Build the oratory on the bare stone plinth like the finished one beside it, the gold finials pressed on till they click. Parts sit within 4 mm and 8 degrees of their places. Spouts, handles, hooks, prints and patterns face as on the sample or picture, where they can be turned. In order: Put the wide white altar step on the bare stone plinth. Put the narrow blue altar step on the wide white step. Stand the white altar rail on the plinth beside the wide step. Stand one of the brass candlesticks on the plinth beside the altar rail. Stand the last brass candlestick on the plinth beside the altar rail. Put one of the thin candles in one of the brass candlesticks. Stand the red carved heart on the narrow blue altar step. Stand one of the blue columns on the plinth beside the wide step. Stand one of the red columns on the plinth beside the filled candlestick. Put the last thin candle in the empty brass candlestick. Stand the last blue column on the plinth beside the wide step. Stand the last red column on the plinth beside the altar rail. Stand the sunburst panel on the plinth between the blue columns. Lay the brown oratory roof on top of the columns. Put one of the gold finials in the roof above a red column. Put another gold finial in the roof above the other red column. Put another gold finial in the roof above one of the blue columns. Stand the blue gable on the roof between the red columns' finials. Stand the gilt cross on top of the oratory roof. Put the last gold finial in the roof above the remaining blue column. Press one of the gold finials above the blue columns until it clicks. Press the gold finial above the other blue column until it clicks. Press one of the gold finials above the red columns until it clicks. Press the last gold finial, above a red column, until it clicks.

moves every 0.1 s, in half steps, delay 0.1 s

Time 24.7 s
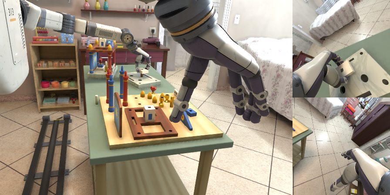C522 R525542328500600500596500527096t515488623i521606624m504606625r487607622l472604602e436487271 L494595580500600500418500443041t516483624i523427625m506427625r490459560l479459555e398531538

L499504499503504500500
L499508499503506500500
L499510499
L500508500
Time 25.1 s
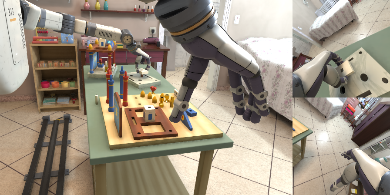C522 R525542328500600500596500527096t515488623i521606624m504606625r487607622l472604602e436487271 L494597580500600502416501445041t516483624i523427625m506427625r490459560l479459555e398532538

L500506500
L500506500
L500506500
L500506500
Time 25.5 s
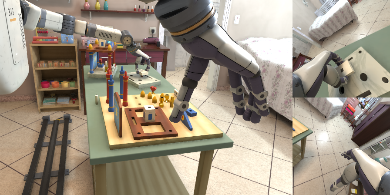C522 R525542328500600500596500527096t515488623i521606624m504606625r487607622l472604602e436487271 L494598580500600502416501445041t516483624i523427625m506427625r490459560l479459555e398532538

L500504500
L500502500
hold
hold
L500506500
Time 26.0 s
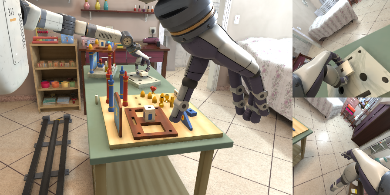C522 R525542328500600500596500527096t515488623i521606624m504606625r487607622l472604602e436487271 L494599580500600502416501445041t516483624i523427625m506427625r490459560l479459555e398533537

L500512500
L500516500
L500514500
L500514500
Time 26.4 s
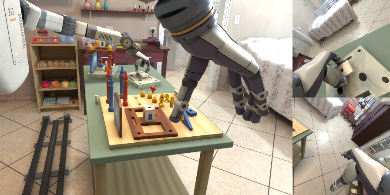C522 R525542328500600500596500527096t515488623i521606624m504606625r487607622l472604602e436487271 L494601580500600502416501445041t516483624i523427625m506427625r490459560l479459555e399534537

L500514500
Lt499494500
hold
hold
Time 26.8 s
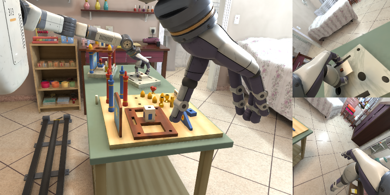C522 R525542328500600500596500527096t515488623i521606624m504606625r487607622l472604602e436487271 L494603580500600502416501445042t515483624i523427625m506427625r490459560l479459555e399534537

Lt500497500i500501500m500501500
Lt501500500i500501500m500501500
Lt500502500i500498500m500498500
Lt500504500i500496500m500496500
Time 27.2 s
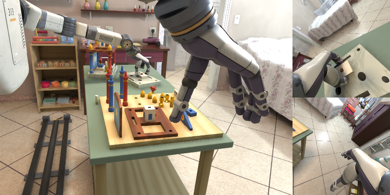C522 R525542328500600500596500527096t515488623i521606624m504606625r487607622l472604602e436487271 L494603580500600502416501445043t515484625i523426625m506426625r490459560l479459555e399534537

Lt500508500i500490500m500489500r500500501l500501501
Lt500506500m500491500r500501503l500500502
Lt500503500r500502503l500500502
Lr500501503l500500502
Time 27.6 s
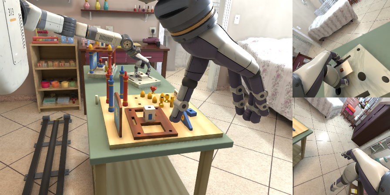C522 R525542328500600500596500527096t515488623i521606624m504606625r487607622l472604602e436487271 L494603580500600502416501445059t515491625i523417625m506416625r491460563l478460556e399534537

Ll500500502
Lr500500502
L500492500l500500501
L500478500r500499502l501501502
L500464500
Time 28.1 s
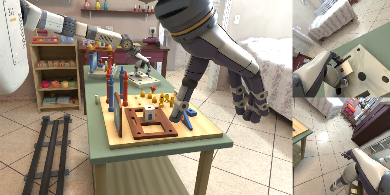C522 R525542328500600500596500527096t515488623i521606624m504606625r487607622l472604602e436487271 L494601580500600502416501445060t515491625i523416625m506416625r491460566l478460559e399534537

L500462500
L500470500
hold
hold
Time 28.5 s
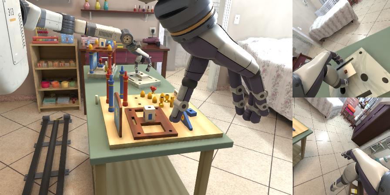C522 R525542328500600500596500527096t515488623i521606624m504606625r487607622l472604602e436487271 L494595580500600502416501445060t515491625i523416625m506416625r491460567l479461560e398532538

hold
L500500500
hold
L503498492t500496500i500504500m500504500
L510498476
L521498455500502500500t500496500m500504500
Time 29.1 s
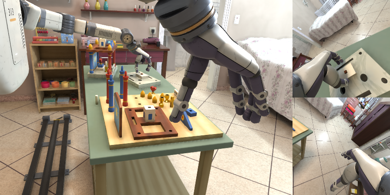C522 R525542328500600500596500527096t515488623i521606624m504606625r487607622l472604602e436487271 L494595579500600502416501445056t515489625i523418625m506418625r491460567l479461560e398532538

L532496433t500496500i500502500r499500499l500500499
L541494413499504501500t500501500i501500500l500501500e516498496
L547492399t500496500i500503500m500503500r500500499l500500499e526496495
L547490393500504500500t500501500i500501500m500500499l500500501
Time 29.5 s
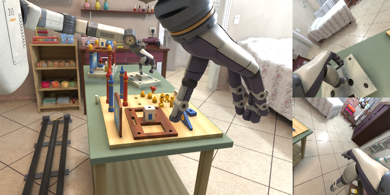C522 R525542328500600500596500527096t515488623i521606624m504606625r487607622l472604602e436487271 L501594565500600501415500447051t515486625i524420625m506420625r490460566l479461560e399532537

L550490391500504500500i499500500m500499500l500500501
L550492391500504500500t500501500i500499500l500500501
L552492389i500499500r500500501
L550492391500504500500l500500499
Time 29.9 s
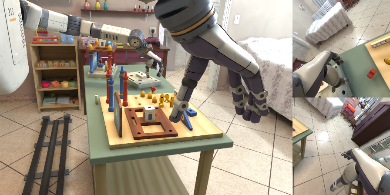C522 R525542328500600500596500527096t515488623i521606624m504606625r487607622l472604602e436487271 L512592541500600502414501449050t515486625i523421625m506420625r490460566l479461560e409534534

L550490391e556504477
L550492391499504501500
L550492391499504501500
L550492391
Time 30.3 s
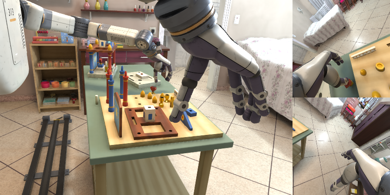C522 R525542328500600500596500527096t515488623i521606624m504606625r487607622l472604602e436487271 L521591521500600501413500451051t515486625i524421625m506420625r490460566l478461559e417534531

L550492391499504499500
L550492391e569502453
L550492391500504500500
L551490392500504500500
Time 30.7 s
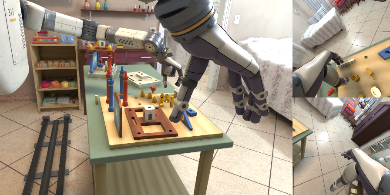C522 R525542328500600500596500527096t515488623i521606624m504606625r487607622l472604602e436487271 L533589497500600501412501453051t515486625i524421625m506420625r490460566l478461559e434536520

L550494391500504500500
L549498392500504500500
L549508392500504500500e562502423
L544524405
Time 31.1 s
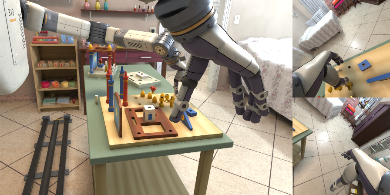C522 R525542328500600500596500527096t515488623i521606624m504606625r487607622l472604602e436487271 L543589475500600501410500456051t515486625i524421625m506420625r490460566l478461559e448537505

L534544428500502500500
L521554455
L509550480
L501536496
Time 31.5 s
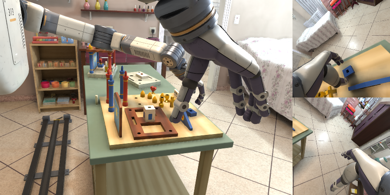C522 R525542328500600500596500527096t515488623i521606624m504606625r487607622l472604602e436487271 L548598464499600501410500457051t515486625i524421625m506420625r490460566l478461559e453541495

hold
L499504501
hold
hold
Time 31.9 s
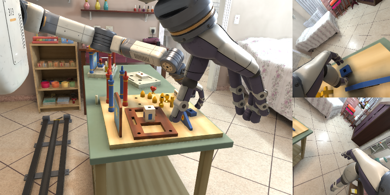C522 R525542328500600500596500527096t515488623i521606624m504606625r487607622l472604602e436487271 L547600465500600501410500457051t515486625i524421625m506420625r490460566l478461559e453543495

hold
hold
hold
L501500501
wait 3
L500506500499500499500t500495500i500505500m500505500
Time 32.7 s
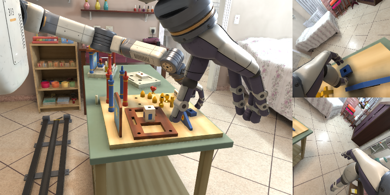C522 R525542328500600500596500527096t515488623i521606624m504606625r487607622l472604602e436487271 L548600465500600501410500457051t515486625i524421625m506420625r490460566l478461559e453543495

L500514500499498499500
L500522500t500495500i500505500m500505500
L501522499t500495500i500505500m500505500
L501518499t500495500i500505500m500505500
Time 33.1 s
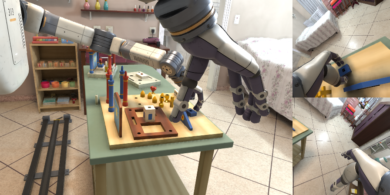C522 R525542328500600500596500527096t515488623i521606624m504606625r487607622l472604602e436487271 L548603465500600500410500456039t515480625i524427625m506426625r490460566l478461559e452544494

L500512500t500495500i500505500m500505500
Lt500495500i500505500m500505500
Lt500495500i500505500m500505500
Lt500495500i500505500m500505500
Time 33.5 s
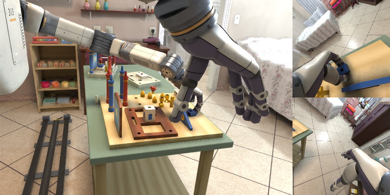C522 R525542328500600500596500527096t515488623i521606624m504606625r487607622l472604602e436487271 L548605465500600500410500456028t515476625i524432626m506432626r490460566l478461559e452545493

Lt500497499i500501499m500501499r500500499
Lt500494498i500502499m500501499r500500498l501500498
L500494500i500501499r500500497
L501480501m500502499r500500497l501500497
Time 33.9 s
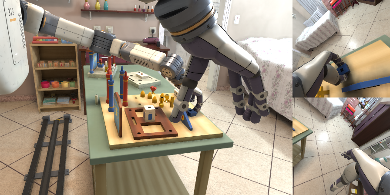C522 R525542328500600500596500527096t515488623i521606624m504606625r487607622l472604602e436487271 L548605465500600500410500456028t515475624i524432625m506432625r490460565l479461558e452545494

L498458507r500500497e501476516
L493436515e497466528
L482430536500498500500r500499498l500499499e485466545
L469438566e469472563
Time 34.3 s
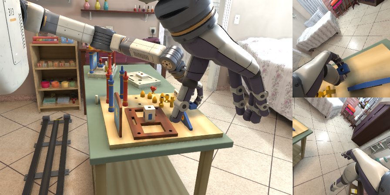C522 R525542328500600500596500527096t515488623i521606624m504606625r487607622l472604602e436487271 L546594468501600500410501456027t515474624i524432625m506432625r491460562l479461556e451540499

L457458591499496501500e453480576
L454476602e443486577
L453490604500496500500e438492571
L451498608e432494568
